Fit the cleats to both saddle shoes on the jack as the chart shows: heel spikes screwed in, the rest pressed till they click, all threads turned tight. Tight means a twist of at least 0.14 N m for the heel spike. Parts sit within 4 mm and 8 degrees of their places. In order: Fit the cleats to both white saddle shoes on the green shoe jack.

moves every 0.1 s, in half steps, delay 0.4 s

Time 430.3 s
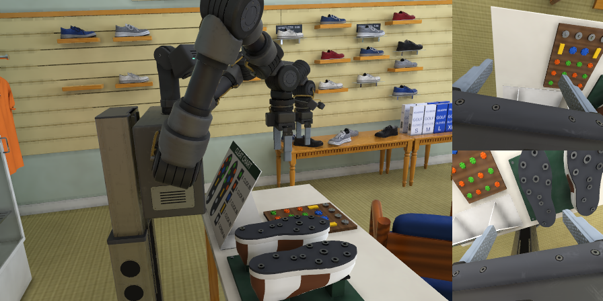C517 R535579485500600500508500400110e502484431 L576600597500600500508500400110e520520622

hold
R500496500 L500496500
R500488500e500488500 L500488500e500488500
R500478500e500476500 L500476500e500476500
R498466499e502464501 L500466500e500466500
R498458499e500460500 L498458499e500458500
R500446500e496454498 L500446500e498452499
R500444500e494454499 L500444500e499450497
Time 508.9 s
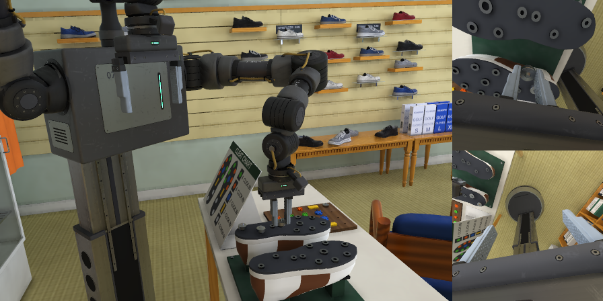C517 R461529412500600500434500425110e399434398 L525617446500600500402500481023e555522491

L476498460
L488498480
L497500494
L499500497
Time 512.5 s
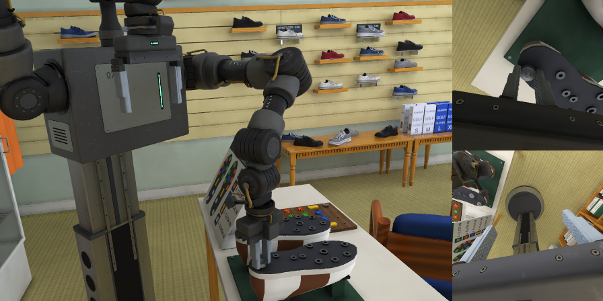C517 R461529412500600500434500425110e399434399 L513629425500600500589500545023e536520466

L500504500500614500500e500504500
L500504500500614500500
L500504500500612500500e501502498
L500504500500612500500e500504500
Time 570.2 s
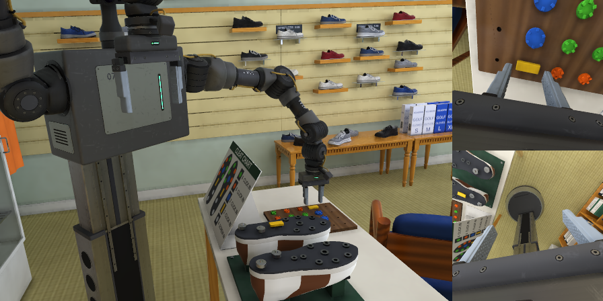C517 R461529412500600500434500425110e399435399 L579657563500600500402500481051e549537583

L500504500500500500460
L500500500500500500460
L500498500500500500490
L500500500500500500490
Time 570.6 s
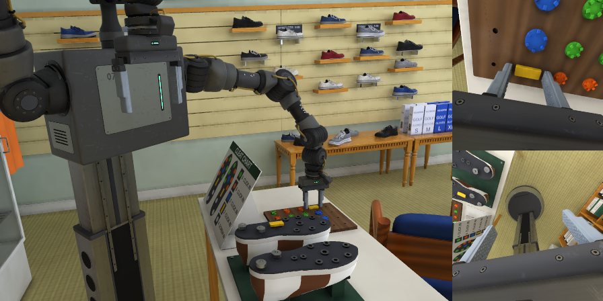C517 R461529412500600500434500425110e399435399 L579662563500600500402500481051e549540580

L500498500500500500490
L500486500
L499468497
L497444489
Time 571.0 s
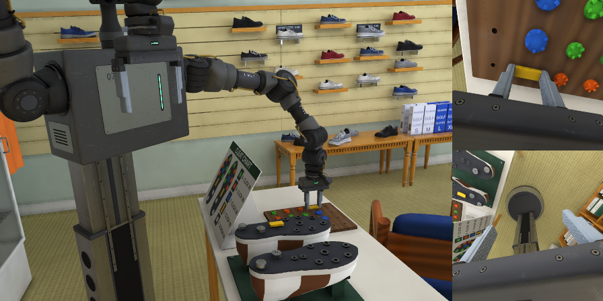C517 R461529412500600500434500425110e399435399 L579662563500600500402500481041e549540580

L491426475
L479422444
L471424413
L467432390e518478478
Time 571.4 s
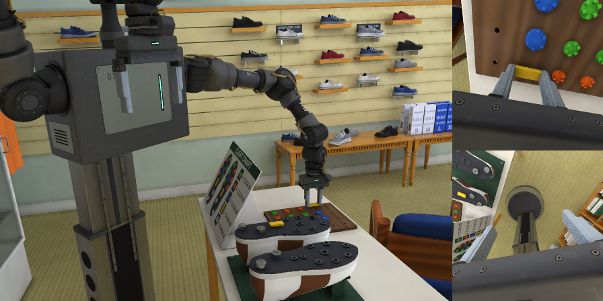C517 R461529412500600500434500425110e399435399 L579656562500600500402500481041e548536583

L463442384
L464446380
L461446380
L462446383
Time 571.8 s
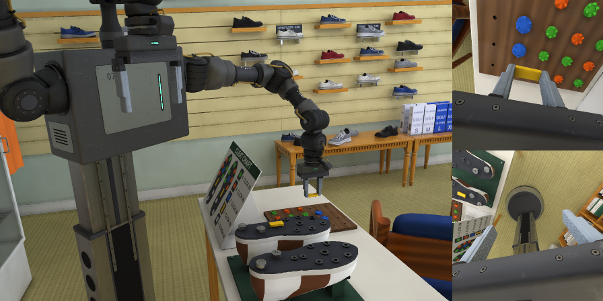C517 R461529412500600500434500425110e399435399 L574640547501600500402501481041e548530585

L462448383e539488417
L461454380e540482401
L460462378e537488391
L461476376e531496385
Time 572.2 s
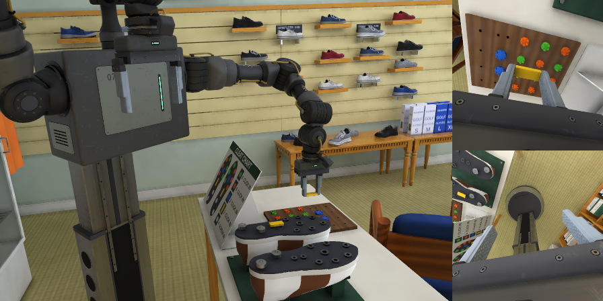C517 R461529412500600500434500425110e399435399 L566629523501600500402501481041e555528573

L460486373500502500500e525498371
L458494372e516504366
L458496372e506508368
L458500372e496510369
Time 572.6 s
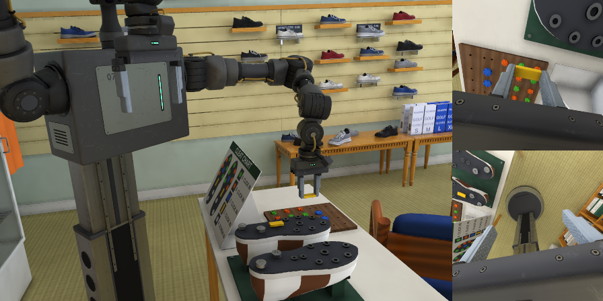C517 R461529412500600500434500425110e399435399 L558621498500600500402500481041e562526552

L460500373e487504369
L458498372
L459500375e468490371
L460502378e460490373
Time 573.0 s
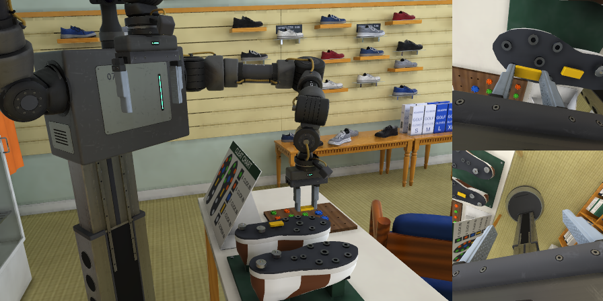C517 R461529412500600500434500425110e399435399 L550621472500600500402500482041e564527525

L464506387e455498387
L470522415e460516416
L480532442
L493532474
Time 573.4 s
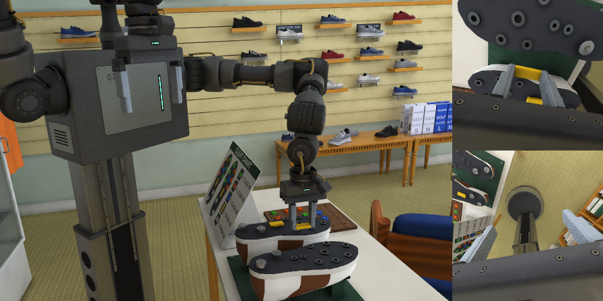C517 R461529412500600500434500425110e399435399 L541621446500600500402500482041e557526498

L499520493
hold
L499502502
hold
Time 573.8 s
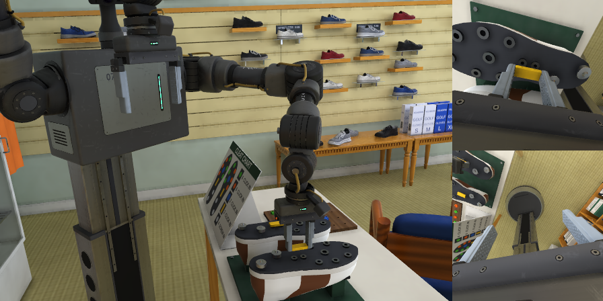C517 R461529412500600500434500425110e399435399 L537626432500600500402500482041e551530485

hold
L500504500500502500500
L499508502
L499510502500502500500
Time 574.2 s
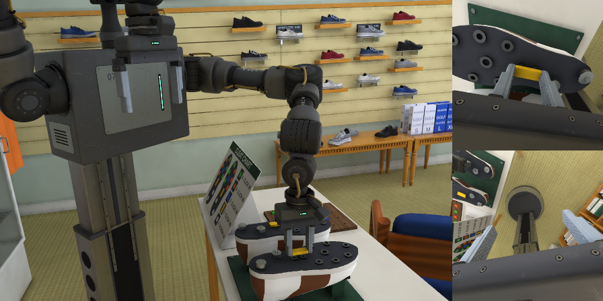C517 R461529412500600500434500425110e399435399 L537627433500600500402500482041e551531485

L499510502
L500508500
L500508500
hold
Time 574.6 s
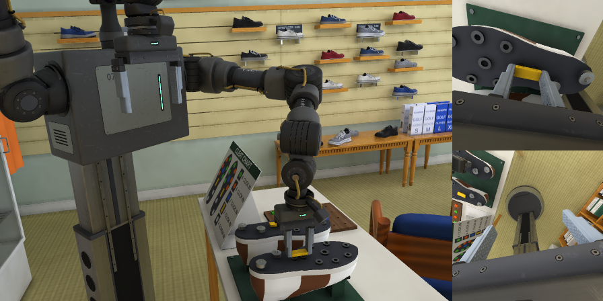C517 R461529412500600500434500425110e399435399 L537629433500600500401500483041e550531485

hold
hold
L499506502
L499510502
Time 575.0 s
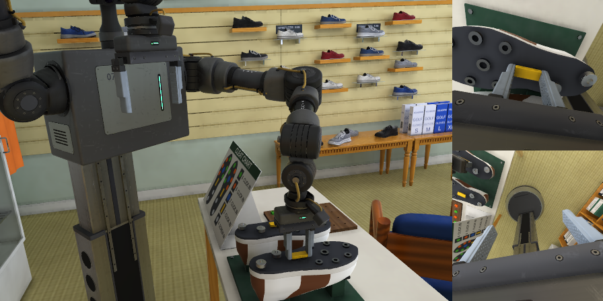C517 R461529412500600500434500425110e399435399 L537630433500600500401500483041e550532484

L499514502
L499518502
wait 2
L499508502
L499502502502500501510
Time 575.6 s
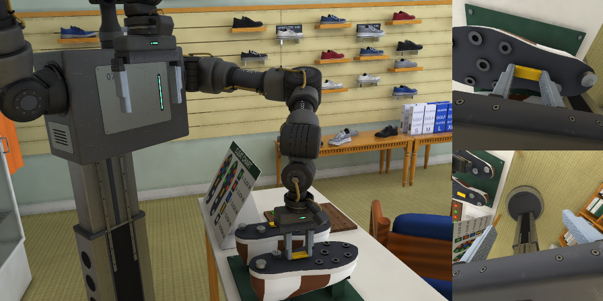C517 R461529412500600500434500425110e399435399 L537630433501600499401501483041e550533485

L499500502
hold
hold
L499496502
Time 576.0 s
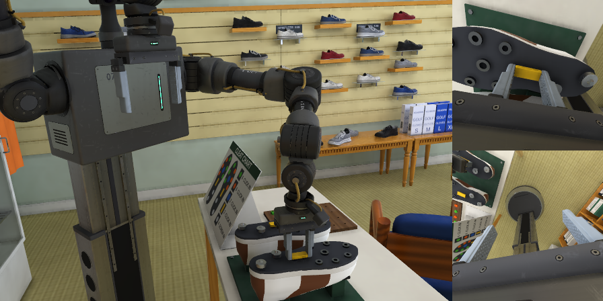C517 R461529412500600500434500425110e399435399 L537630432500600500401500483041e550533485

L500486500
L504472505
L513458527
L522454552500500500488
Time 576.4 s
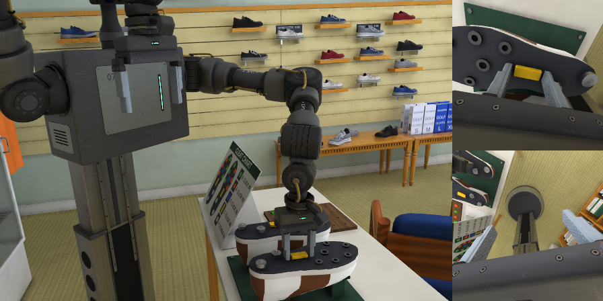C517 R461529412500600500434500425110e399435399 L537630433500600500401500483051e550533484

L535468584e540470579
L547486605e542478601
L552496617
L553500618
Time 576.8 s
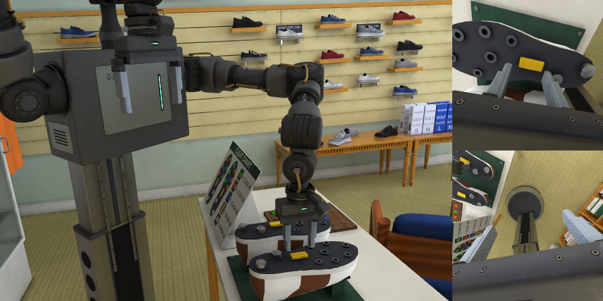C517 R461529411500600500434500425110e399435399 L539623438500600500401500483051e554528490

L552500617
L550500616500498500500
L550500616e508488619
L550500616
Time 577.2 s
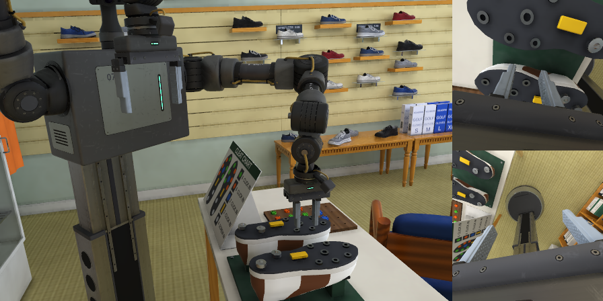C517 R461529412500600500434500425110e399435399 L549621460500600500401500483039e562525513

L552502617
L551506614
L551518614
L548530611502498501500
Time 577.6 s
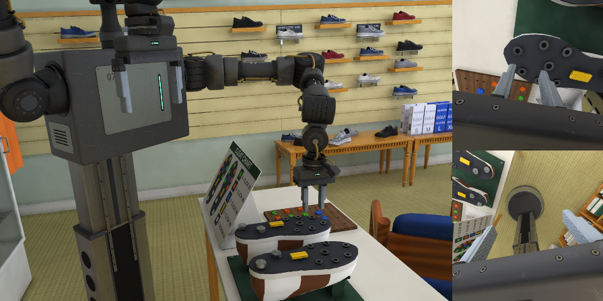C517 R461529412500600500434500425110e399435399 L560621484500600500402500482039e564523538

L547546608e478514572
L546554603e480518560
Re499502502 L544562602e479520552
L542568596e481526540
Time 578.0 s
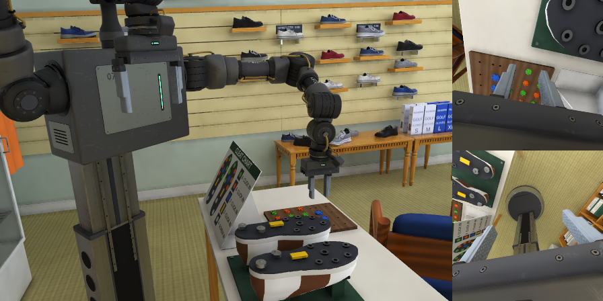C517 R461529412500600500434500425110e399435399 L570624508500600500402500482039e560524559

L539578586e487526520
L529590569
L518584539
L507570517
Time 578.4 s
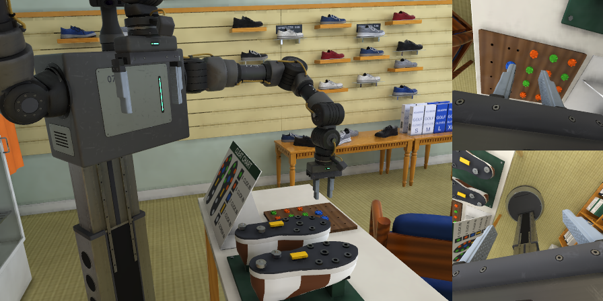C517 R461529412500600500434500425110e399435399 L580636528499600500402499482039e557528570

L501546503
L500524500499498497500
L499510497
hold
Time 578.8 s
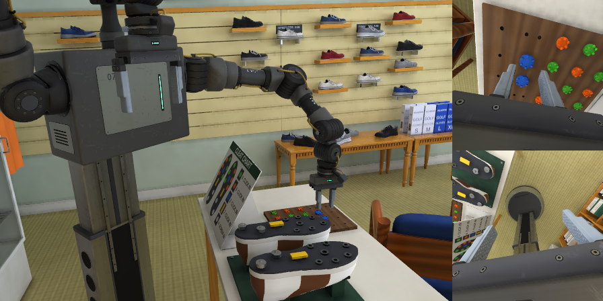C517 R461529412500600500434500425110e399435399 L584653538499600500402499482039e556537567

L500500500500500500500
hold
hold
L500512500
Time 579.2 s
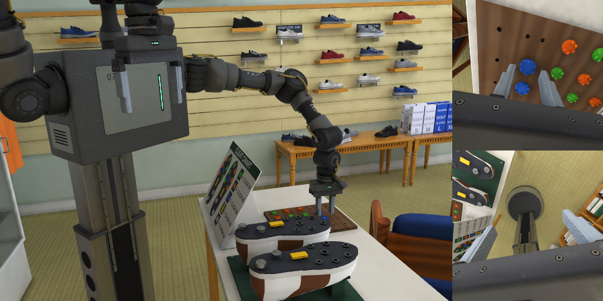C517 R461529412500600500434500425110e399435399 L584657538500600500402500481039e556539566

L500524500
L498526499
L498520499500500500461
hold
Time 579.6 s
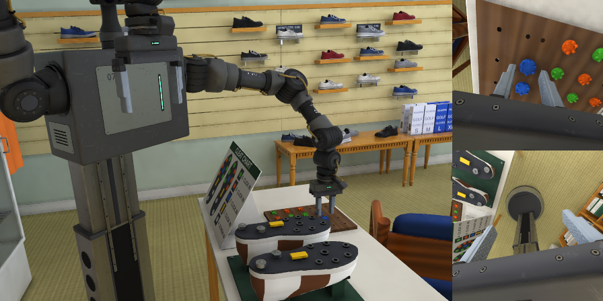C517 R461529412500600500434500425110e399435399 L584657538500600500402500481039e556540566

L500504500
L500500500
L500498500
L500486500
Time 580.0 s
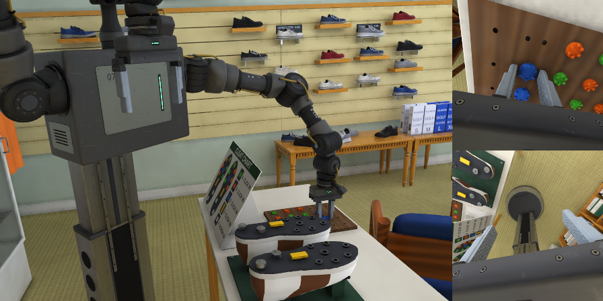C517 R461529412500600500434500425110e399435399 L584662538500600500402500481029e556542564

L500468500
L496444491
L488424480e499450524
L474414459500502500500
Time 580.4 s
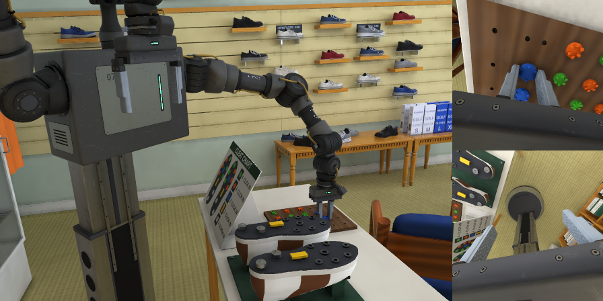C517 R461529412500600500434500425110e399435399 L584661538500600500402500481029e556542565

L463414440
L455422422
L452426414
L449432412e518472462
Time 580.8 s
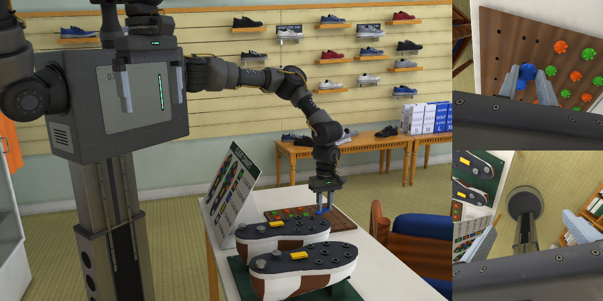C517 R461529412500600500434500425110e399434399 L582647534501600500402501481029e556533570

L446436409501502503500e521474446
L443442405e523476433
L441452402e524482420
L442468400e522486410
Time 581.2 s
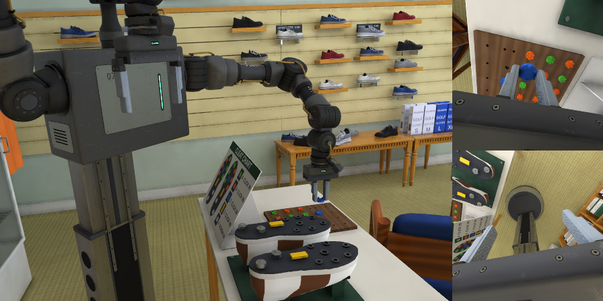C517 R461529412500600500434500425110e399435399 L572631518501600500402501482029e558527566

L441484397
L437496395500502500500
L440506399
L453522421
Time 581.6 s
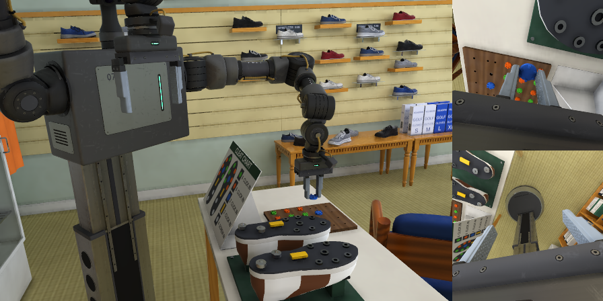C517 R461529412500600500434500425110e399435399 L560621498500600500402500482029e562523551

L469534448
L485530476
L497520494
hold
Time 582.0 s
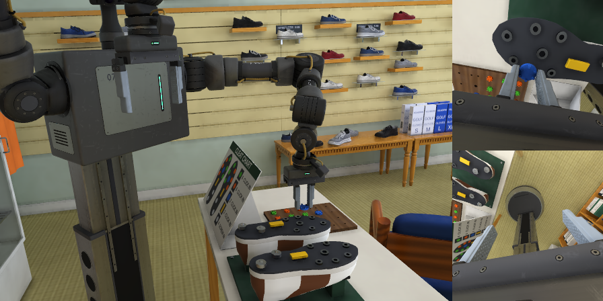C517 R461529412500600500434500425110e399435399 L549623478500600501401500483029e564525529

L499504502
hold
hold
hold
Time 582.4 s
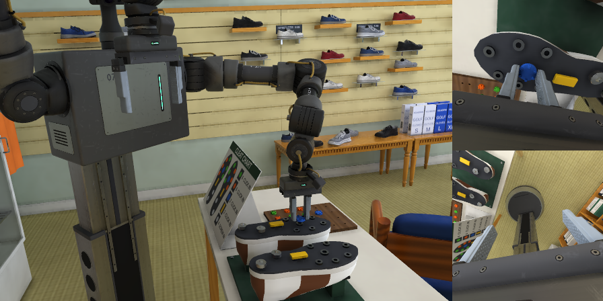C517 R461529412500600500434500425110e399435399 L547627475500600500401500483029e564529525

L499502502
L499506502
L499508502
L500510500
